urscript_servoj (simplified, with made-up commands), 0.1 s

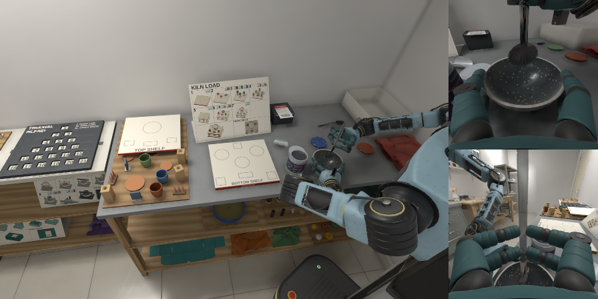R joints 21 74 -58 96 -3 64 143, 391 -197 182, 14 99 1, 99 -14 0, 4, tips 19 -10 108, 19 10 108, -19 10 108, -19 -10 108. L joints 59 -1 -130 85 -44 -57 -145, 375 -194 51, 61 -77 -21, -79 -62 0, 112, tips 19 66 131, 19 -66 131, -19 -66 131, -19 66 131. Torso joints 804. Base. Camera 102 667 918, 53 -45 -72, -63 -78 2
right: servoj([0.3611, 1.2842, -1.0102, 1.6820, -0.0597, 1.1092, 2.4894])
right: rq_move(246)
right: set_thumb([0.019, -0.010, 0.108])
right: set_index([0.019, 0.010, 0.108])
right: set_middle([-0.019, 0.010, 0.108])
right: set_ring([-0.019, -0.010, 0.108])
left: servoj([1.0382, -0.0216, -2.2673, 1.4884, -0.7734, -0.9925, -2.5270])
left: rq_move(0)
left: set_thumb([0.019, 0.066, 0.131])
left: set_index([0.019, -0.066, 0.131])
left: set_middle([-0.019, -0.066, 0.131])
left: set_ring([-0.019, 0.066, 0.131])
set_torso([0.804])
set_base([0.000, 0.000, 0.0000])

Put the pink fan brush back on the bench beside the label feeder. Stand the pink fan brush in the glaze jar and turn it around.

right: servoj([0.3620, 1.2835, -1.0101, 1.6809, -0.0602, 1.1096, 2.4908])
right: rq_move(255)
right: set_thumb([0.019, -0.004, 0.104])
right: set_index([0.019, 0.002, 0.103])
right: set_middle([-0.019, 0.002, 0.102])
right: set_ring([-0.019, -0.002, 0.102])
left: servoj([1.0369, -0.0224, -2.2685, 1.4852, -0.7706, -0.9892, -2.5267])
left: set_thumb([0.017, 0.065, 0.131])
left: set_index([0.019, -0.065, 0.132])
left: set_middle([-0.019, -0.067, 0.131])
left: set_ring([-0.019, 0.067, 0.131])
